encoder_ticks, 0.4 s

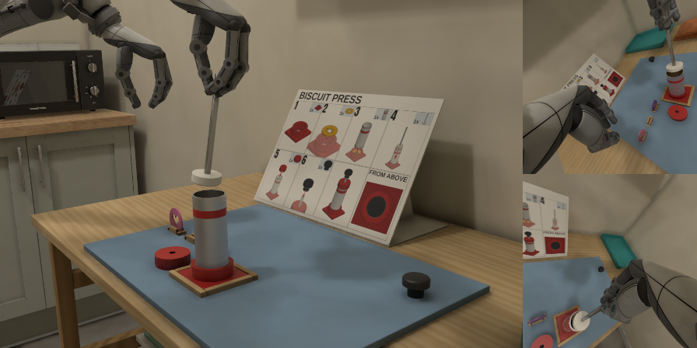R joints 133 39 -102 83 -71 97 -69, 554 -12 315, -8 7 -99, 63 -77 -11, 0, tips 17 41 134, 25 51 134, 6 57 135, -11 52 132. L joints 78 88 -48 127 96 -70 32, 561 277 275, 0 0 -100, -87 50 0, 14, tips 16 -35 134, 25 -66 135, 7 -66 135, -11 -66 131. Torso joints 578. Camera 159 -695 365, 55 80 -23, 82 -57 -2
3565,2488,887,2996,1239,3148,1269,0,17,41,134,25,51,134,6,57,135,-11,52,132,2934,3051,1506,3487,3140,1250,2418,14,16,-35,134,25,-66,135,7,-66,135,-11,-66,131,578

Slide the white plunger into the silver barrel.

3557,2485,891,2999,1240,3139,1274,0,15,50,131,24,49,133,6,51,132,-11,52,132,2934,3051,1506,3488,3140,1251,2418,15,16,-35,134,25,-66,135,7,-65,135,-11,-67,131,578
